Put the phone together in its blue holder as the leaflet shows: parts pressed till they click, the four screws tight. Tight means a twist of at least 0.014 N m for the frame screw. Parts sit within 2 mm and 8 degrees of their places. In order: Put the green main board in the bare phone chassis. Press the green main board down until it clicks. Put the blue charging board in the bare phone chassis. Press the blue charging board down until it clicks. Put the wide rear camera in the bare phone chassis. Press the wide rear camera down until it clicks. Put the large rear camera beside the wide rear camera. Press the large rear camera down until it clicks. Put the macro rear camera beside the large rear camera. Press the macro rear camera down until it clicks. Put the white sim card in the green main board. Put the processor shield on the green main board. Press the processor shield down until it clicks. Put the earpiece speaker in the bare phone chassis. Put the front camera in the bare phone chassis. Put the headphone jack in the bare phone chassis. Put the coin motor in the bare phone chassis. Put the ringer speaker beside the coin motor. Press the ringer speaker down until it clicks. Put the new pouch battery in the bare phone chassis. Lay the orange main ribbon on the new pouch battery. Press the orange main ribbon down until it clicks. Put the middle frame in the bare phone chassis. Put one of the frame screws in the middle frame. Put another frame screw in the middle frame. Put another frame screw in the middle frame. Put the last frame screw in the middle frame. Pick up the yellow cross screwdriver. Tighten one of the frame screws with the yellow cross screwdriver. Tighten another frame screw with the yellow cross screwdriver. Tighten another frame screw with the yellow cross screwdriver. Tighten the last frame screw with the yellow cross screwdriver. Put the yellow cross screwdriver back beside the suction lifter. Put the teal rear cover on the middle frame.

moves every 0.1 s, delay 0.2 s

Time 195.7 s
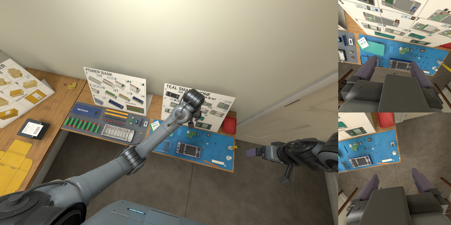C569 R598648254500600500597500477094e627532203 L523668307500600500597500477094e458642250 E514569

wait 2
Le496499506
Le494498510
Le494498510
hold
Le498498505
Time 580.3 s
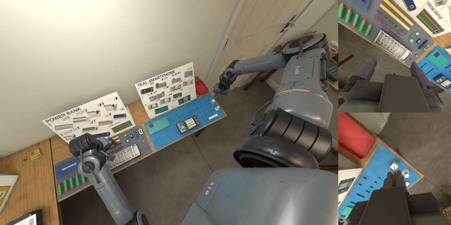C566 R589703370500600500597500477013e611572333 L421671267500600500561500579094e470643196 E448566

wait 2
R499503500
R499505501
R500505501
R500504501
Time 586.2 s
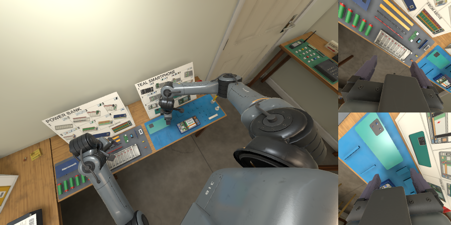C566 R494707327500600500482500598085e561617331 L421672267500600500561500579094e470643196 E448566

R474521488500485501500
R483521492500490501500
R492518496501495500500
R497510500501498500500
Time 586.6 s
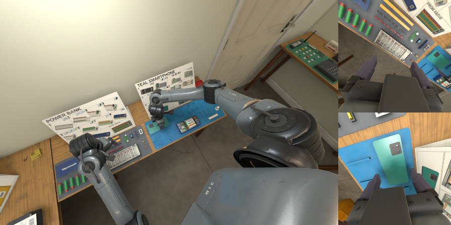C566 R481716321500600499457501590085e549621326 L421672267500600500561500579094e470643196 E448566

hold
hold
hold
hold
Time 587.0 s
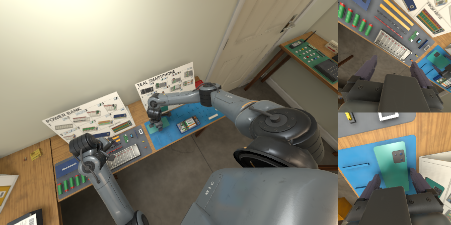C567 R480719321500600500454500589085e548622325 L421672267500600500561500579094e470643196 E448566

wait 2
R500504500
R500508499
R500508499
R500507500
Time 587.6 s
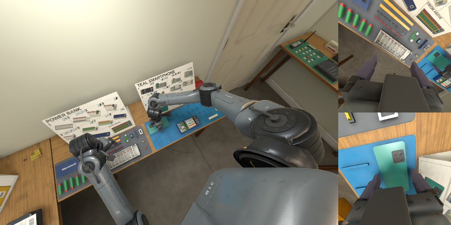C566 R480720321500600500454500589085e548622325 L421672267500600500561500579094e470643196 E448566

R500504500
hold
hold
R500500500500500501482
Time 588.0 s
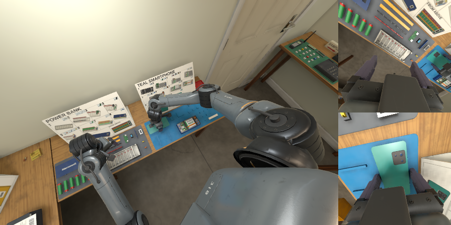C566 R480723321500600500454500589085e547623324 L421672267500600500561500579094e470643196 E448566

hold
hold
hold
hold
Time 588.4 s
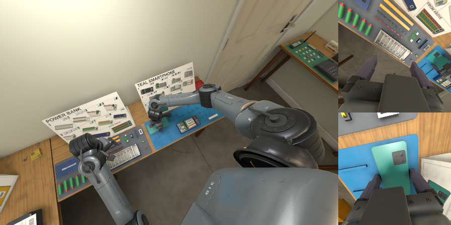C566 R480723321499600500454499589076e548623324 L421672267500600500561500579094e470643196 E448566

hold
hold
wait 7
R503492501
R509484503
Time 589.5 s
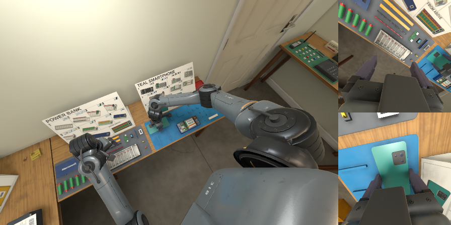C566 R480723321499600500454500589075e548623324 L421672267500600500561500579094e470643196 E448566

R524481508
R538483512499500499500
R548488515
R551493516
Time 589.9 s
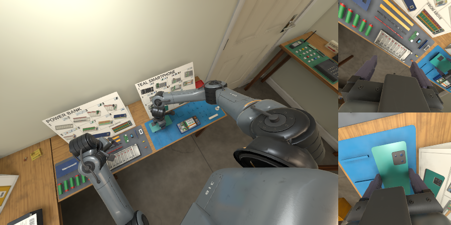C567 R490715324500600500454500589075e559619329 L421672267500600500561500579094e470643196 E448566

R553496516
R553496516
R552497516
R548500516
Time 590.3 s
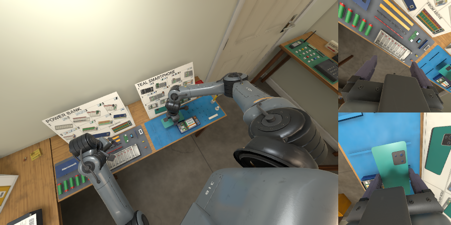C567 R513713331500600500454500589075e579611333 L421672267500600500561500579094e470643196 E448566

R536505511
R521508506
R509506503
hold
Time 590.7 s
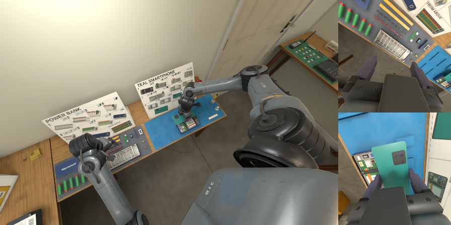C566 R529715336500600499454500589075e591604333 L421672267500600500561500579094e470643196 E448566

hold
hold
hold
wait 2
R503500493
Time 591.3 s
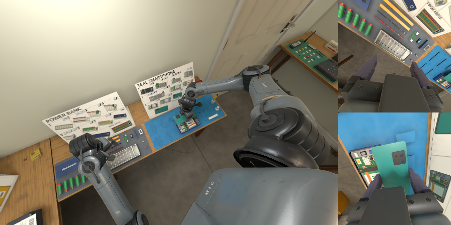C566 R529715336500600500454500589075e591604333 L421672267500600500561500579094e470643196 E448566

R508500484
R513500475
R515500470e511493499
R512502475
